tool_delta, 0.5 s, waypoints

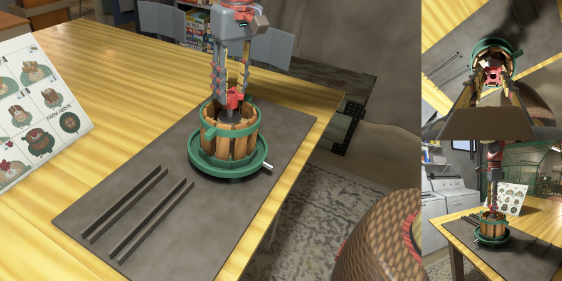R 52 335 596, -1 100 -2, 88 2 48, 41. Camera 558, 1 63 78, 100 -2 0

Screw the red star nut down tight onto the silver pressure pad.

R503502500502500620489
